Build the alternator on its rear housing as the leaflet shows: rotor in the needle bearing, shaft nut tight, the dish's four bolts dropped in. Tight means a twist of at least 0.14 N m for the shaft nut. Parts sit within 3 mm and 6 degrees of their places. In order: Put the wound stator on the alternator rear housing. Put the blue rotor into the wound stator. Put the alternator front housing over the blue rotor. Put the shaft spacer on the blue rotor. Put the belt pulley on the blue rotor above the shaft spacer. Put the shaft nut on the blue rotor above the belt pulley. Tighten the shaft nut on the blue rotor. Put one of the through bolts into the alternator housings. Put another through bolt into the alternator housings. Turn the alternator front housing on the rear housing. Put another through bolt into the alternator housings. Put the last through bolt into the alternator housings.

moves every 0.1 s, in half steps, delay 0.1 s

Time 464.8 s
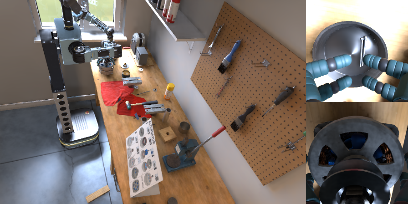C546 R443798633500600500405500468112t519416620i519582621m481583621r481417621e471714568 L442806698500600500454500589014t519515609i519485609m481485609r481515609e373717707

R498494496t499498498m500504497r500496497 L494566498
R500468497 L497546498
R500438497
R500414497
R499404494e506452489
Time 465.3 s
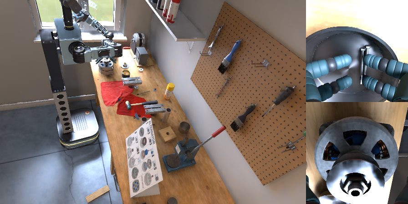C546 R443792633500600501405501468112t518413618i519589617m481589617r481412618e472712567 L441816698499600500455500589014t519515609i519485609m481485609r481515609e376722706

R504402488e509446479
R514402478
R533408454
R550414432499500502500
R562420417
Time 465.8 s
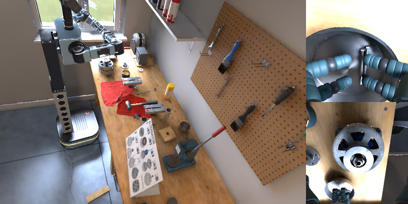C546 R446773629501600501405501468112t518413618i519589617m481589617r481412618e474702561 L441817698500600500455500589014t519515609i519485609m481485609r481515609e376722706

R567422410e524464394
R567422410e515464395
R567422410e508468395
R567424410e502474396
R567424410e497480396
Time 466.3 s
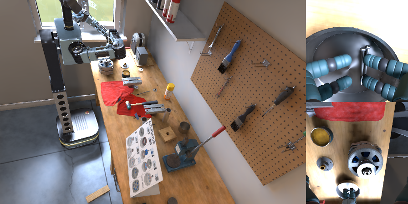C546 R460757612500600501405500468112t518413618i519589617m481589617r481412618e479694540 L441816698500600500455500589014t519515609i519485609m481485609r481515609e376722706

R568424409e490482401
R566428412
R546448434
R524470463
hold
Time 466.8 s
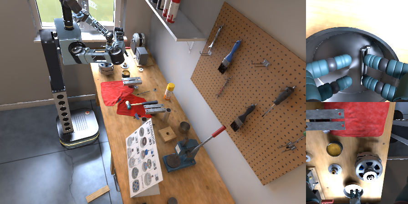C546 R472743596500600501405500468112t518413618i519589617m481589617r481412618e477691520 L441816698500600500455500589014t519515609i519485609m481485609r481515609e376722706

hold
hold
hold
hold
hold
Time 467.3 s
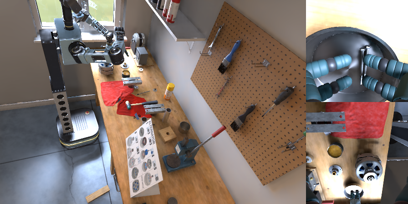C546 R473742595500600500405500468112t518413618i519589617m481589617r481412618e477691518 L441817698500600500455500589014t519515609i519485609m481485609r481515609e376722705

hold
hold
L498506499
L500512497
L500516497
L498514499
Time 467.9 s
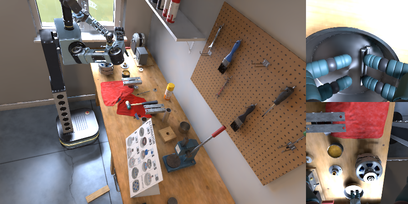C546 R473742595500600500405500468112t518413618i519589617m481589617r481412618e477691518 L441817698500600500455500589014t519515609i519485609m481485609r481515609e376722705

L498512499
L497510498
L496510499
Lr500501500
L498508496
